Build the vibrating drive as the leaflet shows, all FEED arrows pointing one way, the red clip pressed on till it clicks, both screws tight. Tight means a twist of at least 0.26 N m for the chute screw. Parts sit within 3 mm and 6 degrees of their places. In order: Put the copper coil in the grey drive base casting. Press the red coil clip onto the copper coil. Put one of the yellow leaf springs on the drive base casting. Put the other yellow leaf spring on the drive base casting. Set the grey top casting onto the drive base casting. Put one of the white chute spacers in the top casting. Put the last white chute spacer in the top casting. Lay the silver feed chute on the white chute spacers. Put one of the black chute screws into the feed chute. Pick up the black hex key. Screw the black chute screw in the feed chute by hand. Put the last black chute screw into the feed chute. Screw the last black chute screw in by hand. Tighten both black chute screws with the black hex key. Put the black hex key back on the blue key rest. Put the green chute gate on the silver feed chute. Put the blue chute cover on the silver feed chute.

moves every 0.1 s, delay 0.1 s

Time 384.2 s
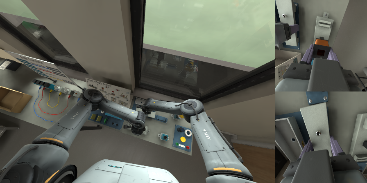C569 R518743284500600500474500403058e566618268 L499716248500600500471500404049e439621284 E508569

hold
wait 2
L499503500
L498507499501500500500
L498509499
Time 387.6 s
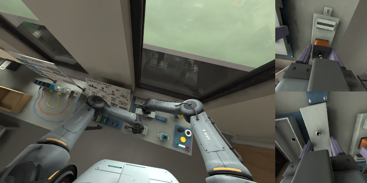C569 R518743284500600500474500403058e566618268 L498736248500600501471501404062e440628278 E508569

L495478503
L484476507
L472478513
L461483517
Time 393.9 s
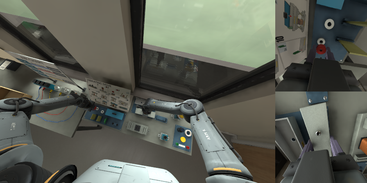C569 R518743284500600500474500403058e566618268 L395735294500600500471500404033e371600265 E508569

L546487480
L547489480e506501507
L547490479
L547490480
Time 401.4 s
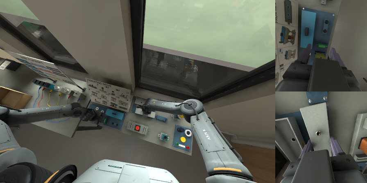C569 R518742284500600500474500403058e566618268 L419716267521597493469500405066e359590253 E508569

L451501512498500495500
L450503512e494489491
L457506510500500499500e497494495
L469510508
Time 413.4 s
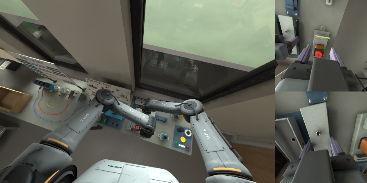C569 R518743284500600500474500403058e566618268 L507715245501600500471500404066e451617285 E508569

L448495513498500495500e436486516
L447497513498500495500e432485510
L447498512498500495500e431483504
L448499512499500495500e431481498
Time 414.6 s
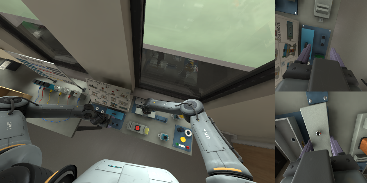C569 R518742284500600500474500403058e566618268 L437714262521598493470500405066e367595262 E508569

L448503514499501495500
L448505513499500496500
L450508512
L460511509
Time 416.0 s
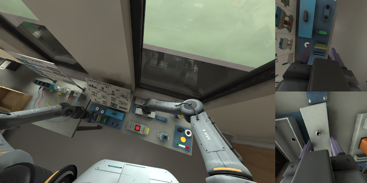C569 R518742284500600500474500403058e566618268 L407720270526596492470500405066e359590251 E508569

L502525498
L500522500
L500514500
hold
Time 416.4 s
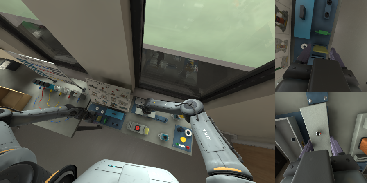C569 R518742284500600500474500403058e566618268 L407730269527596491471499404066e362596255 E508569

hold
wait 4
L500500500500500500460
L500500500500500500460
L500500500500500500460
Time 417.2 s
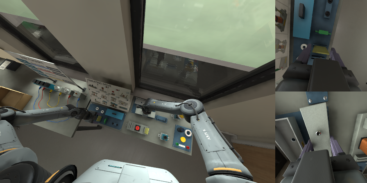C569 R518742284500600500474500403058e566618268 L407731269527596491471499404066e362596255 E508569

hold
L500500500500500500460
L500500500500500500490
L500500500500500500490
L500500500500500500490
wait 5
L500490500
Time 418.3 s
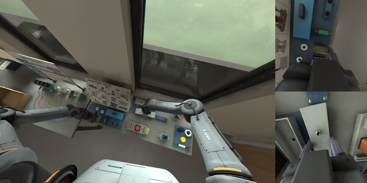C569 R518742284500600500474500403058e566618268 L407731269527596491471499404049e362596255 E508569

L501480500
L507471500
L516467497
L529471494500500501500
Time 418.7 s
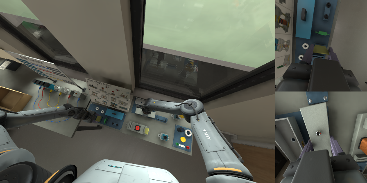C569 R518742284500600500474500403058e566618268 L410721268526596492471500404049e358589250 E508569

L540478492500500502500
L547486491500500505500
L548491490500500507500
L549495490500499507500e527519535
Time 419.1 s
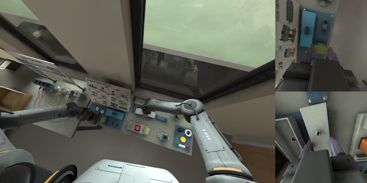C569 R518742284500600500474500403058e566618268 L428712265521597492471498404049e362592257 E508569

L549498490500499506500e535521539
L549500490500500506500
L549501490499500506500
L549502490500500506500
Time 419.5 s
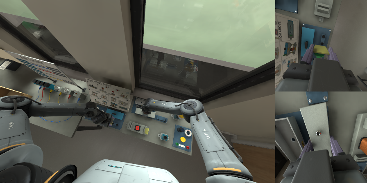C569 R518743284500600500474500403058e566618268 L449712260512599492472496404049e380603274 E508569

L549503490500500506500
L548504489500500507500e567524526
L548505490500500507500e572521521
L547507491500499505500
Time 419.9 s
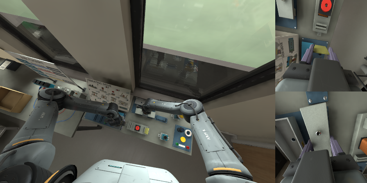C569 R518743284500600500474500403058e566618268 L471713255502600492473493404049e409614285 E508569

L544510491500499503500
L531513493
L516515497
L504510499
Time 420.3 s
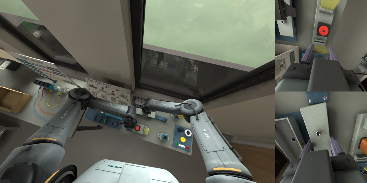C569 R518743284500600500474500403058e566618268 L487718252498600492474492404049e426621284 E508569

L501503500
hold
hold
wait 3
L499504500499501501500
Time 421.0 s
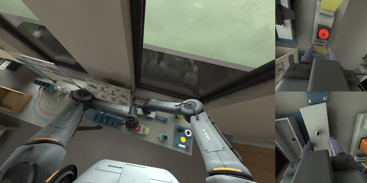C569 R518743284500600500474500403058e566618268 L488720252498600492474492404049e426621284 E508569

L498508501499501502500
L499508501
L499506500
L500504500
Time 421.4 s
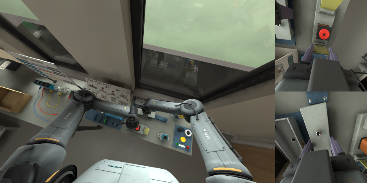C569 R518743284500600500474500403058e566618268 L487723252496600491473491404049e427622283 E508569

L500504501
L500503501
L499502501
L500501502501500500500
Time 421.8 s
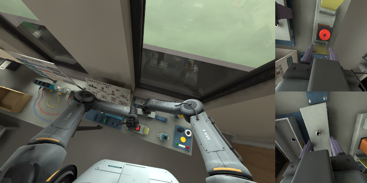C569 R518743284500600500474500403058e566618268 L487724252496600491473491404049e427623282 E508569

L500501502
L499501500502501500500
L499500499503501499500
L499500498504501499500
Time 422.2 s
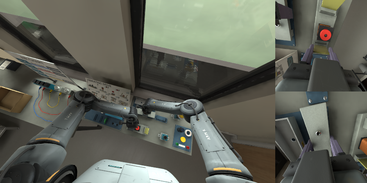C569 R518743284500600500474500403058e566618268 L487725252497600494472493404049e427623282 E508569

L499501498503501499500
L499501499503501500500
L499501499503501500500
L498503499
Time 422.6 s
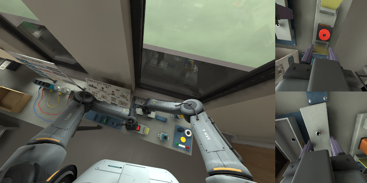C569 R518743284500600500474500403058e566618268 L487725252498600499471498404049e427624282 E508569

L498504500
L498503501
hold
L499500500
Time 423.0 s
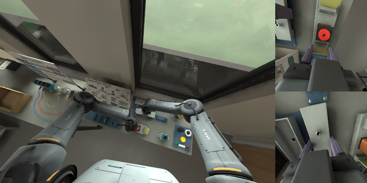C569 R518743284500600500474500403058e566618268 L487726252499600499471499404049e426624281 E508569

hold
hold
L499502500
L498504500
L498505501
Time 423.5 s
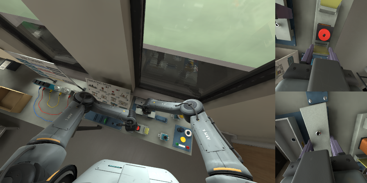C569 R518743284500600500474500403058e566618268 L486727252499600500471499404049e426624281 E508569

L498505501
hold
hold
L499503501500500500513
Le502498502
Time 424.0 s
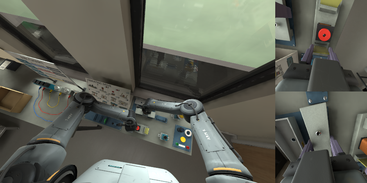C569 R518743284500600500474500403058e566618268 L486728252499600500471499404049e426625281 E508569

hold
hold
L499502500
hold
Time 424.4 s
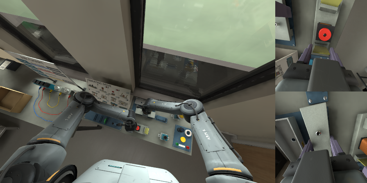C569 R518743284500600500474500403058e566618268 L486729252499600500471499404062e426624281 E508569

hold
hold
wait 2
L500495500
L500487500
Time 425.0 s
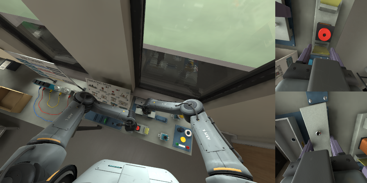C569 R518743284500600500474500403058e566618268 L486728252499600500471499404062e426624282 E508569

L501479500
L503475500
L513480497
L529492491500500500500
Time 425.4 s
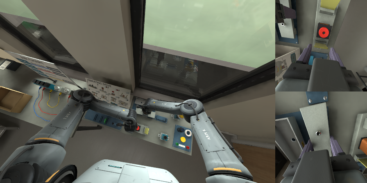C569 R518743284500600500474500403058e566618268 L488718251499600500471499404062e428622283 E508569

L532505489500500499500
L521516493
L508516497
hold
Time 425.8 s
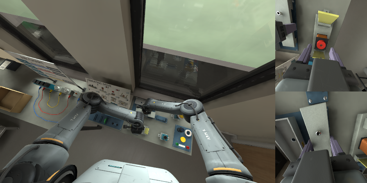C569 R518743284500600500474500403058e566618268 L498723248499600500471499404062e437626280 E508569

L500501500
L500500501
hold
L500500500500500500460
L500500500500500500460
L500500500500500500460
hold
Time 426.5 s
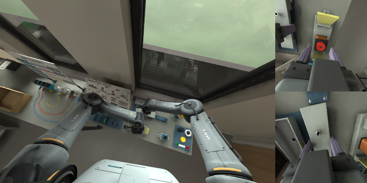C569 R518743284500600500474500403058e566618268 L498723248500600500471500404062e437626280 E508569

hold
L500500500500500500462
hold
hold
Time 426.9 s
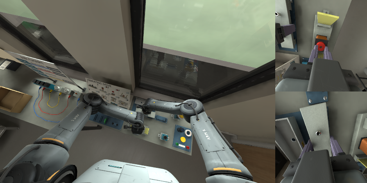C569 R518743284500600500474500403058e566618268 L498723248500600500471500404022e437626280 E508569

hold
hold
hold
hold
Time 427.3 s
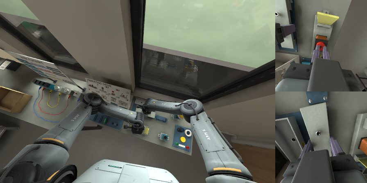C569 R518743284500600500474500403058e566618268 L498723248500600500471500404012e437626280 E508569

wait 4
L500502500
L500505500e502499501
L500507500
L500507501
L499507500
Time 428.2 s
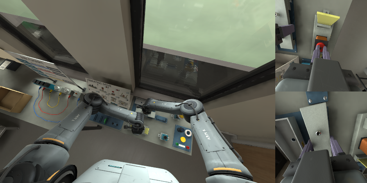C569 R518743284500600500474500403058e566618268 L498726248500600500471500404012e437626280 E508569

L499508500
L499510500
hold
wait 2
L499501500500500500534
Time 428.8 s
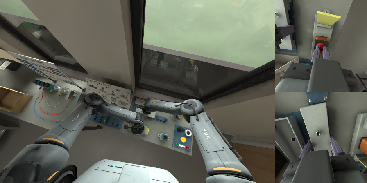C569 R518743284500600500474500403058e566618268 L498726248500600500471500404012e437626280 E508569

L499491500
L496479502
L490472505
L475476511
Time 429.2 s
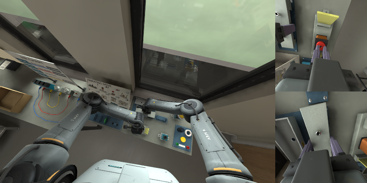C569 R518742284500600500474500403058e566618268 L497720248500600500471500404015e434623282 E508569

L462483516500499501500e461481511
L454490519500496501500e453480507
R500498500 L453495520500493500500e448482501
R500488500 L453499520500492500500e447483496
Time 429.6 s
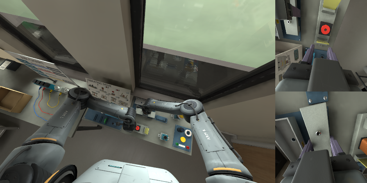C569 R518743284500600500474500403058e566618268 L480714256500600500475500403046e414616285 E508569

R500475500 L454501521500493500500e449483492
R499461499 L454502521500494500500e451482488
R499452496500502500500 L453503521500494500500e453481485
R498456494500512500500 L453505520500494500500e457482482
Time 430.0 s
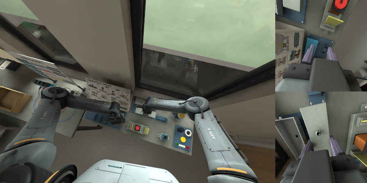C569 R518730283500600500474500404058e574609271 L459714265500600500485500401046e392608280 E508569

R498467492500524500500 L454506520500495500500e462483481
R498478491499536500500 L454507520500495500500e466484480
R499484492499544500500 L454509520500494500500e470485480
R499487493500547500500 L454512520500493500500e476488482
